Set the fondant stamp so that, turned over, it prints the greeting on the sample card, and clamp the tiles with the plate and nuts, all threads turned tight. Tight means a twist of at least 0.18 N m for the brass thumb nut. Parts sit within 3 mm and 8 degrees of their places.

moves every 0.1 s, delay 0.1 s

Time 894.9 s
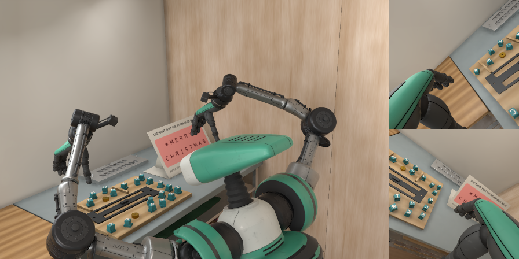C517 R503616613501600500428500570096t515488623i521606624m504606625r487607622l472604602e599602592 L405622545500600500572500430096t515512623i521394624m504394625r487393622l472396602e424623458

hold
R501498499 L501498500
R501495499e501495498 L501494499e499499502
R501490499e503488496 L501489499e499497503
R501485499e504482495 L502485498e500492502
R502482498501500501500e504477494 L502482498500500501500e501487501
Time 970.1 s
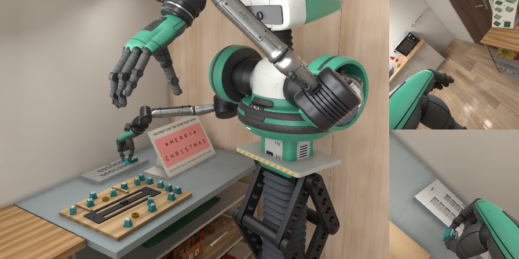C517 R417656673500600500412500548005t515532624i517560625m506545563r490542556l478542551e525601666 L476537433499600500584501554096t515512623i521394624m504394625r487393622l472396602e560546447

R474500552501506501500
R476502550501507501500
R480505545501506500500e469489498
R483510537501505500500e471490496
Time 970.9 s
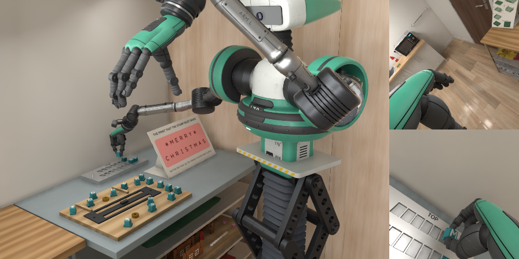C517 R403663704500600500419500559005t516532624i517560625m506545563r490543556l478542551e503596664 L476537434500600500584500554096t515512623i521394624m504394625r487393622l472396602e560546447

R500512500
hold
hold
hold
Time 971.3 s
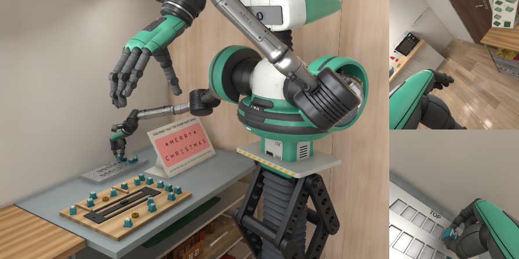C517 R403667704500600500420500560005t516532624i517560625m506545563r490543556l478542551e500597662 L476537433500600500584500554096t515512623i521394624m504394625r487393622l472396602e560546447

R500504502500501500500
R500507504500503500500
R499507504
R499505503
R500504503
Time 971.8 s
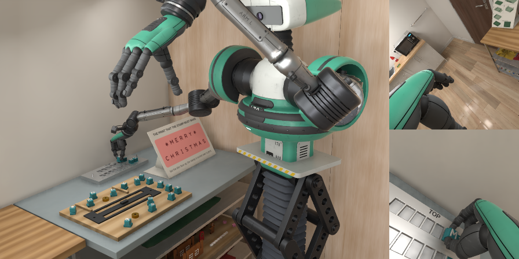C517 R403669705500600500422500562005t516532624i517560625m506545563r490543556l478542551e499597661 L476537433500600500584500554096t515512623i521394624m504394625r487393622l472396602e560546447

R501503502
R500503500
R500504499
hold
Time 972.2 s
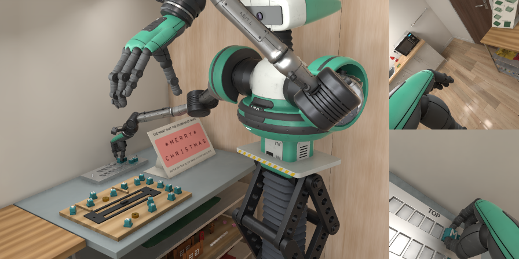C517 R403670706500600500421500562005t516532624i517560625m506545563r490543556l478542551e498598660 L476537434500600500584500554096t515512623i521394624m504394625r487393622l472396602e560546447

R500502500
hold
hold
hold
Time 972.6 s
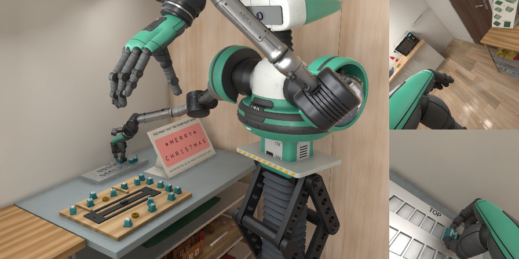C517 R403671706500600500422500562005t516532624i517560625m506545563r490543556l478542551e497598660 L476537434500600500584500554096t515512623i521394624m504394625r487393622l472396602e560546447

R500500500
R500501500t502513496i501488496
Rt501504499i500496499
Rt500499500i500501500
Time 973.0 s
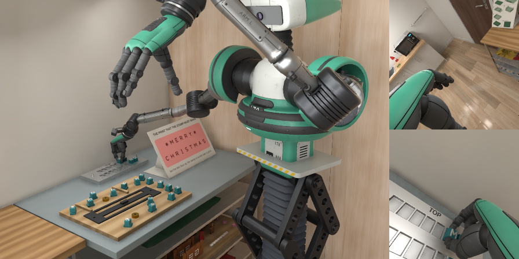C517 R403671706500600500421500562005t516532624i516560625m506545563r490543556l478542551e497598660 L476537433500600500584500554096t515512623i521394624m504394625r487393622l472396602e560546447

Rt500499500
Rt500498500i500501500
Rt500498500i500502500
R500500500t500495500i500505500m500500502r500499501l500499501
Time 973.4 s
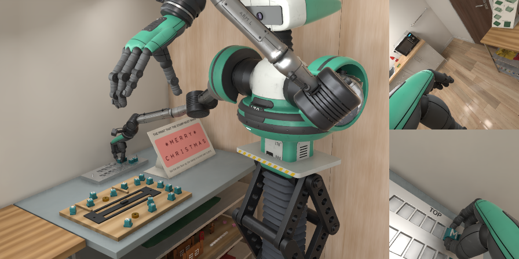C517 R403672706500600500421500562008t516530624i516562625m506545563r490543556l478542551e497598660 L476537433500600500584500554096t515512623i521394624m504394625r487393622l472396602e560546447

Rt500496500m500501504r500499502
Rt500498500i499504500m500500505r500498506l501498505
Rm500500505r500499504l501499504
Rm500497505r500499507l501499506
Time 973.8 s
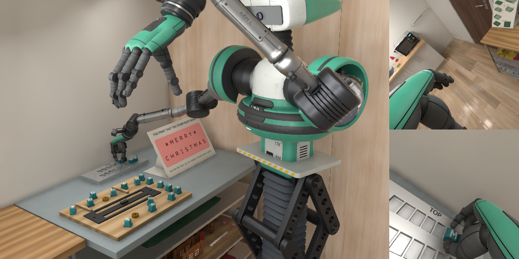C517 R403672706500600500421500562015t515526624i516567625m506546567r490542559l478541553e497598659 L476537433500600500584500554096t515512623i521394624m504394625r487393622l472396602e560546447

Rm500498505
Rm500499504r500499503l500499503
Rr500500501
Rr500500501l500500501
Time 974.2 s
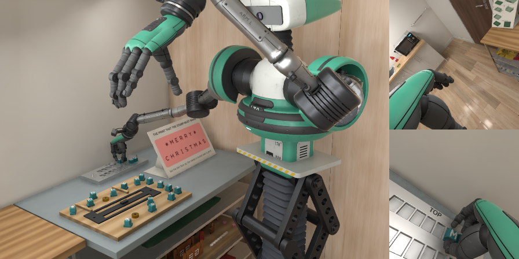C517 R403672706500600500421500562014t515526624i515568626m507543573r490540565l479539559e497598660 L476537433500600500584500554096t515512623i521394624m504394625r487393622l472396602e560546447

hold
R500493500
R500480500
R503471494500502500500
R510472483500504500500
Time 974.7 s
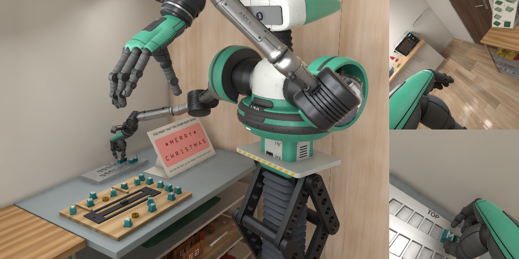C517 R403667706500600500422500562014t515526624i515568626m507543574r490540566l478539559e498597661 L476537433500600500584500554096t515512623i521394624m504394625r487393622l472396602e560546447

R517479471500507499500
R523486460499508499500
R526492454499509499500e530511503
R527497451499510499500e527512500
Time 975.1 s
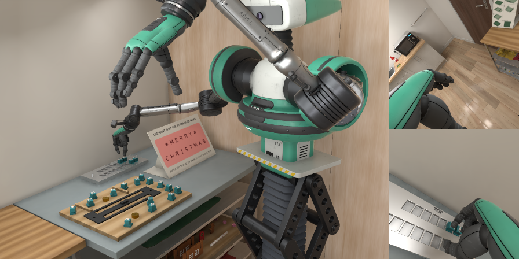C517 R409659693500600500428500569014t515526624i515568625m507543574r490540566l478539559e510598665 L476537434500600500584500554096t515512623i521394624m504394625r487393622l472396602e560546447

R526499450499510499500e522512497
R527500450499509499500e519513494
R527499450499509499500e516512493
R527499450499509499500e512512492
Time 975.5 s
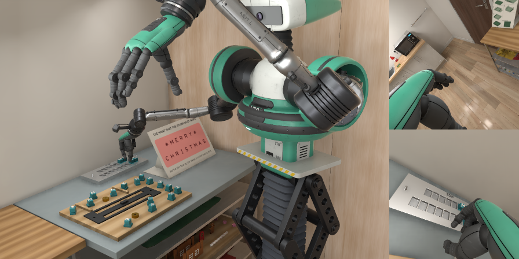C517 R419658673500600500437500578014t515526624i515568625m507543574r490540566l478539559e520603664 L476537434500600500584500554096t515512623i521394624m504394625r487393622l472396602e560546447

R526501451499509499500e508512491
R524502453499509499500e505512491
R521504459499508499500
R518506466499507499500
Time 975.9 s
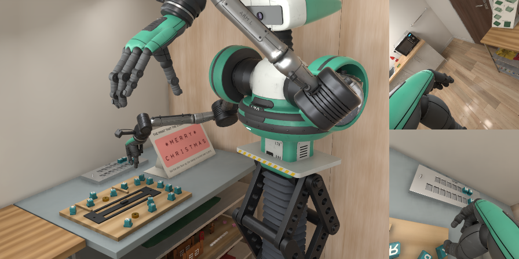C517 R429658654500600499448500585014t515526624i515568625m507543574r490540566l478539559e524608661 L476537433500600500584500554096t515512623i521394624m504394625r487393622l472396602e560546447

R514510474499505499500
R510512481499504499500
R506512489
hold
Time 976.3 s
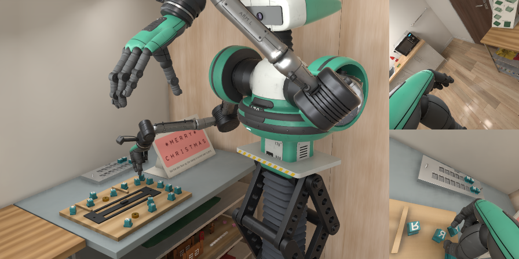C517 R434662645501600498454502589014t515526624i515568625m507543574r490540566l478539559e525612657 L476537433500600500584500554096t515512623i521394624m504394625r487393622l472396602e560546447

hold
hold
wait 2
R495505501500501500500
R491510501
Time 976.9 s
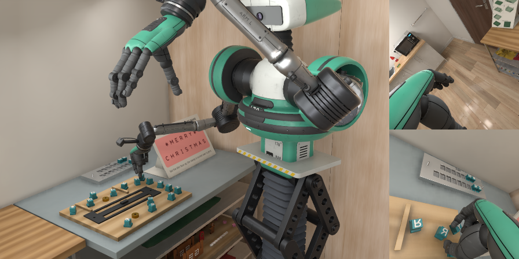C517 R434663644501600498454502589014t515526624i515568625m507543574r490540566l478539559e525613656 L476537433500600500584500554096t515512623i521394624m504394625r487393622l472396602e560546447

R492513501
R497513500e497500499
R500512500
R501510500
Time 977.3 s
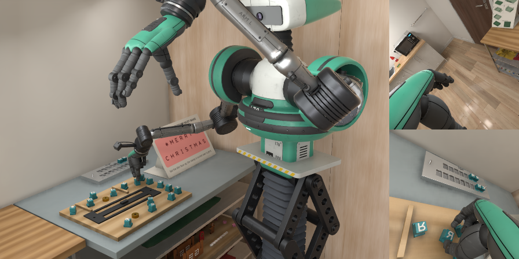C517 R431668645501600498455502589014t515526624i515568625m507543574r490540566l478539559e522614655 L476537433500600500584500554096t515512623i521394624m504394625r487393622l472396602e560546447

R500506500
hold
hold
R500500500t500502500i500497500
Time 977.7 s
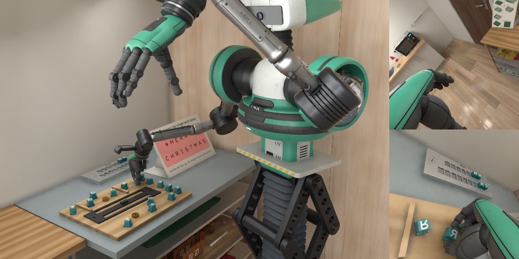C517 R431671645501600498455502589014t515526624i515568626m507543574r490540566l478539559e522614655 L476537433500600500584500554096t515512623i521394624m504394625r487393622l472396602e560546447

Rt500504500i500495500
Ri500495500
Rt499504500i500494500
Rt499503500i500494500
Rt500503500i501494500
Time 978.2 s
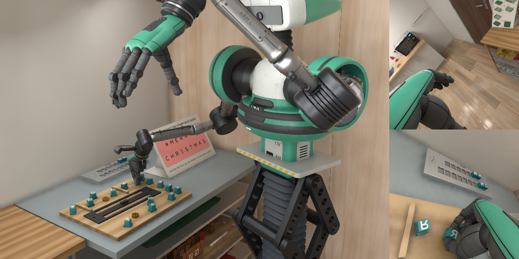C517 R431671645501600498455502589008t515530624i515563626m507543574r490540566l478539559e522614655 L476537433500600500584500554096t515512623i521394624m504394625r487393622l472396602e560546447

Ri501496498
Rt501510497i501490496m500500498r500500498l501500498
Rt502516495i502485494m500500497r500500497
Rt502517494m500500497r500500497l501500497
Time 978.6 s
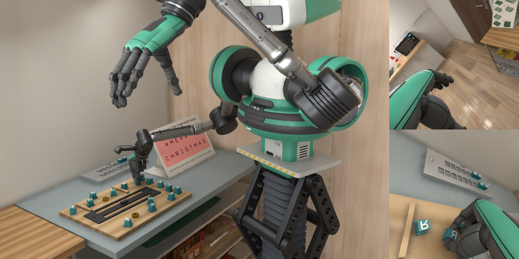C517 R431671645501600498455502589006t515530624i516559625m507543573r490540566l479539559e522614655 L476537433500600500584500554096t515512623i521394624m504394625r487393622l472396602e560546447

Rt502517494i503484494m500500497r500500497
Rm500500497r500500497l500500498
Rm500500497r500500497l500500498
Rm500500497r500500497l500500498
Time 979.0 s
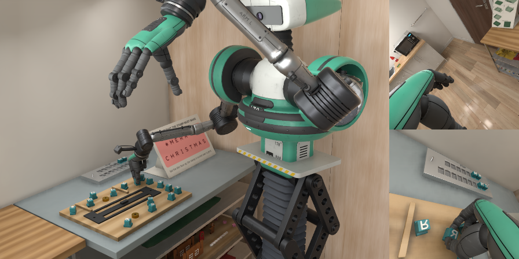C517 R431671645501600498455502589004t515532624i516560625m507544569r490540562l479539556e522614655 L476537433500600500584500554096t515512623i521394624m504394625r487393622l472396602e560546447

hold
Ri502483494m500500497r500501497l500501498
R500492500
R500480500
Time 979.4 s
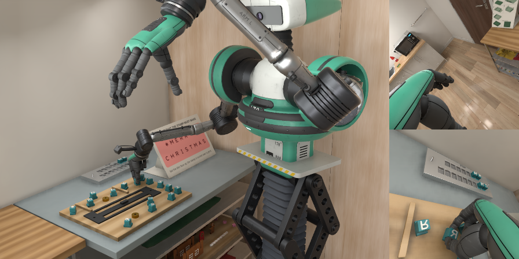C517 R431671645501600498455502589004t515532624i516560625m507544566r490540559l479540553e522614655 L476537433500600500584500554096t515512623i521394624m504394625r487393622l472396602e560546447

R497471506500498500500t502516495m500501498r499501499l500501499
R493470515500495500500
R486475529500491500500e499484516
R480484541500489500500r500501499l500501499e498483516
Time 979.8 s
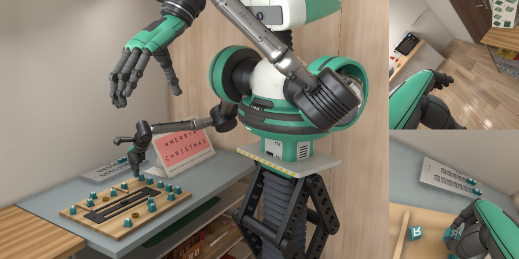C517 R430661647501600498452502588005t515532624i516560625m507545563r490542557l478541552e522612657 L476537433500600500584500554096t515512623i521394624m504394625r487393622l472396602e560546447

R476492549500488500500e497484514
R475497552500488500500e495486511
R477498552500488500500e494486510
R479499553500488501500e493486509
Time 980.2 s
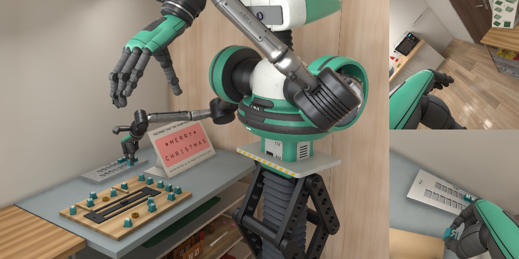C517 R422657665502600498439503579005t515532624i516560625m507545563r490542556l478542551e521605663 L476537434499600500584500554096t515512623i521394624m504394625r487393622l472396602e560546447

R482499553501489501500e492487508
R485500552501490501500e491487507
R489504545501490501500
R492511535500491501500
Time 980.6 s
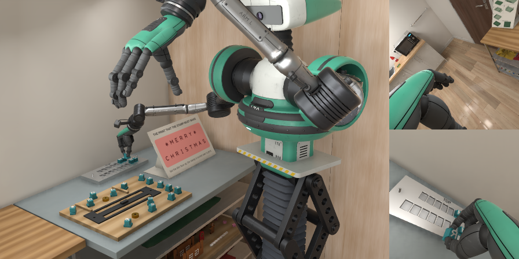C517 R415657686502600499427502568005t515532624i516560625m507545563r490542556l478542551e518600666 L476537433499600500584500554096t515512623i521394624m504394625r487393622l472396602e560546447

R495517524500494501500
R498519513500496501500
R500519505501497501500
R500517501
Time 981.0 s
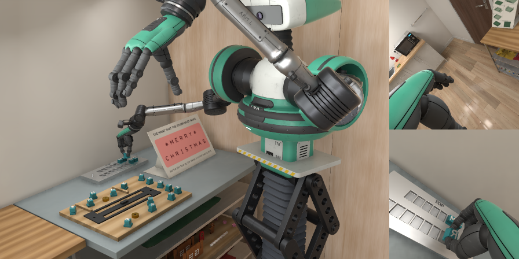C517 R413662697502600498421502561005t515532624i516560625m507545563r490542556l478542551e514598666 L476537434500600500584500554096t515512623i521394624m504394625r487393622l472396602e560546447

R500511500
R500505500500500500500
hold
hold
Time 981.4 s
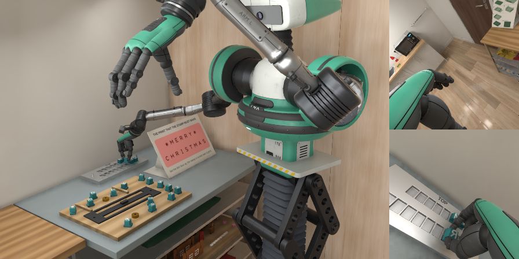C517 R413667697501600499420501560005t515532624i516560625m507545563r490542556l478542551e513599665 L476537433500600500584500554096t515512623i521394624m504394625r487393622l472396602e560546447

R501500500
hold
hold
hold
R501500500
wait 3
R499503502500501500500
R498506504500502500500
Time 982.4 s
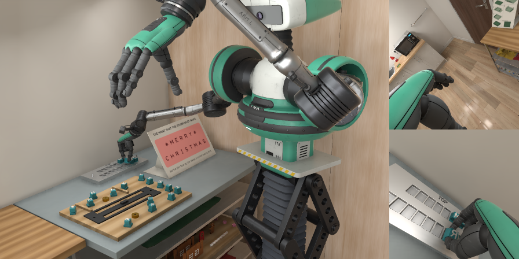C517 R413667697501600499420501560005t515532624i516560625m507545563r490542556l478542551e514600665 L476537433500600500584500554096t515512623i521394624m504394625r487393622l472396602e560546447

R498507504
R499505503
R499504502
R500503501
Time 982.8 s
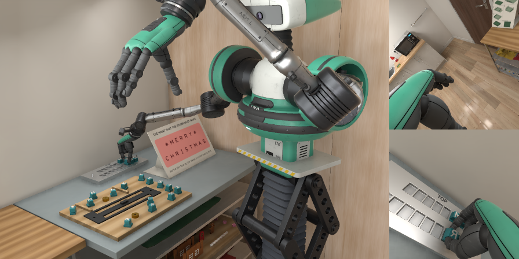C517 R412670699501600499421502561005t515532624i516560625m507545563r490542556l478542551e512600664 L476537434500600500584500554096t515512623i521394624m504394625r487393622l472396602e560546447

R500504500
R500504500
R500503500
hold
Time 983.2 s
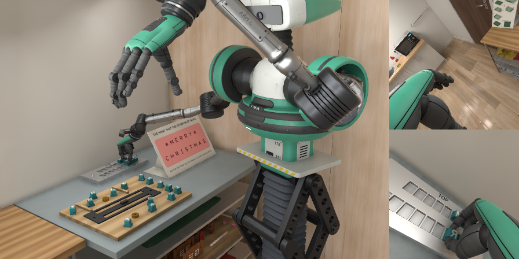C517 R412671699501600499421502561005t515532624i516560625m507545563r490542556l478542551e511600664 L476537433500600500584500554096t515512623i521394624m504394625r487393622l472396602e560546447

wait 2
R500500500
R500501500t501512497i502487496
Rt500504499i500496499
R500501500t500499500i500501500
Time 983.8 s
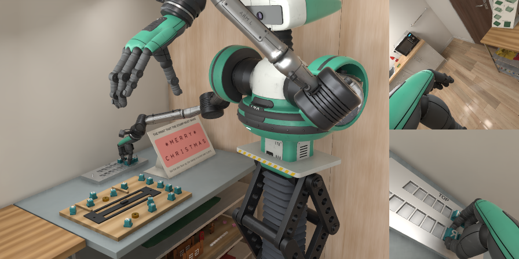C517 R412672699501600499421501561005t515532624i516560626m507545563r490542556l478542551e511601664 L476537433500600500584500554096t515512623i521394624m504394625r487393622l472396602e560546447

Rt500499500i500501500
Rt500498500i500502500
Rt500498500
Rt500495500i499506500m500500502r500499501l500499501
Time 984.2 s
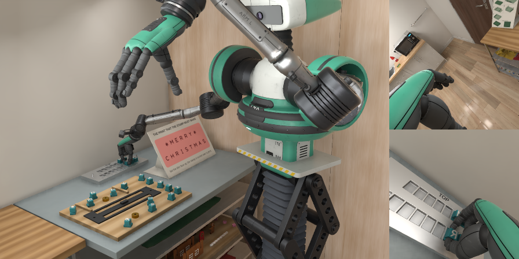C517 R412672699501600499421501561009t515529624i515562626m507545563r490542556l478542551e511601664 L476537433500600500584500554096t515512623i521394624m504394625r487393622l472396602e560546447

Rt500496500m500499505r500497503l500500503
Rt500498500m500499504r500499506l500499504
Rm500498505r500499505l501498506
Rm500498504
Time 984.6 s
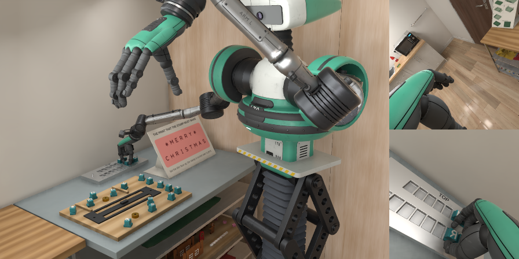C517 R412672699501600499421501561015t515526624i515568626m507544567r490540561l478541555e511601664 L476537433500600500584500554096t515512623i521394624m504394625r487393622l472396602e560546447

Rm500499504r500500502l500500502
Rr500500502l500500502
Rm499501502r500500502
Rr500500502
Rm500501502r500500502l501499501
R500492500
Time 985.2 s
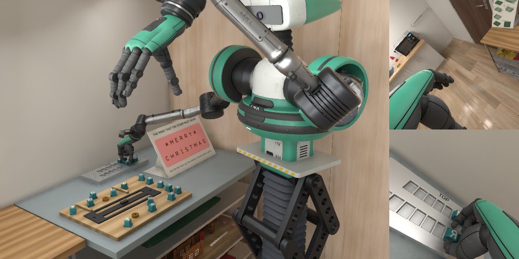C517 R412672699501600499421501561015t515526624i515568626m506542572r490540565l478540559e511601664 L476537433500600500584500554096t515512623i521394624m504394625r487393622l472396602e560546447

R500480500
R499471492500497500500
R497471479500491500500
R495478463500485500500e508492508
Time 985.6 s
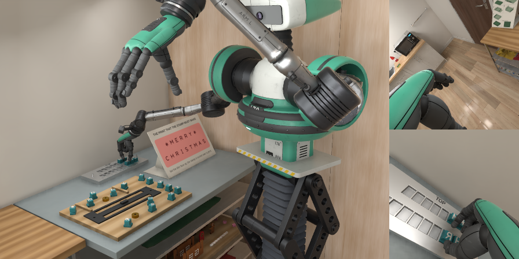C517 R412666698501600499420501560015t515526624i515568626m507543574r490540566l479539560e513599665 L476537434500600500584500554096t515512623i521394624m504394625r487393622l472396602e560546447

R492486451500481500500
R491493443500480500500
R490496440500479500500
R490498440499479500500
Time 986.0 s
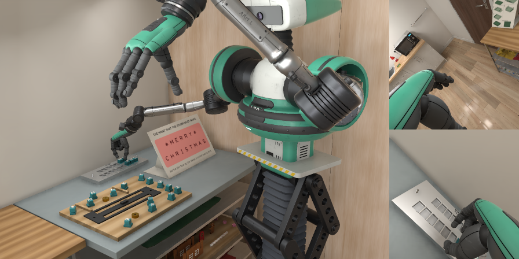C517 R409659681501600500408501540015t515526624i515568626m507543574r490540566l479539560e515597667 L476537433500600500584500554096t515512623i521394624m504394625r487393622l472396602e560546447

R490498441499479500500
R491499441499479500500e486495499
R491498440499479501500e483494498
R491498440499480501500
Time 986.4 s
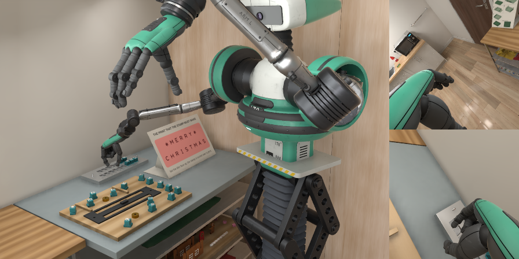C517 R404659657501600501401501512015t515526624i515568626m507543574r490540566l479539560e511596667 L476537434500600500584500554096t515512623i521394624m504394625r487393622l472396602e560546447

R491498441499480500500
R490499441500479500500
R490498441499479501500
R491498442499480501500
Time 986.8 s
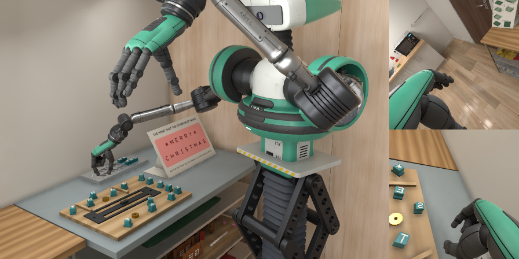C517 R400658633501600501401501483015t515526624i515568626m507543574r490540566l479539560e502594665 L476537433500600500584500554096t515512623i521394624m504394625r487393622l472396602e560546447

R491500444499480500500
R491502449499482500500
R493504457499485501500
R495508467499488501500
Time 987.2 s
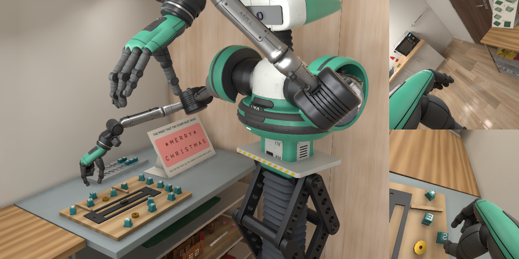C517 R396658611501600501409501457015t515526624i515568626m507543574r490540566l479539560e491595658 L476537433500600500584500554096t515512623i521394624m504394625r487393622l472396602e560546447

R497512477499490500500
R498512486499494500500
hold
hold
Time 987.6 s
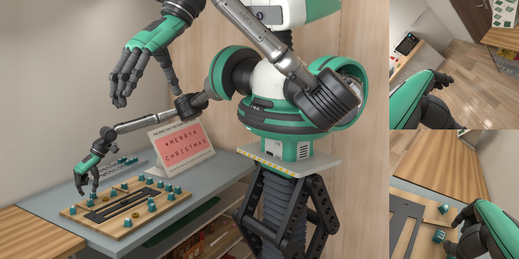C517 R394663601500600500416500445015t515526624i515568626m507543574r490540566l479539560e487599651 L476537433500600500584500554096t515512623i521394624m504394625r487393622l472396602e560546447

hold
hold
R504505499500499500500
R507511497
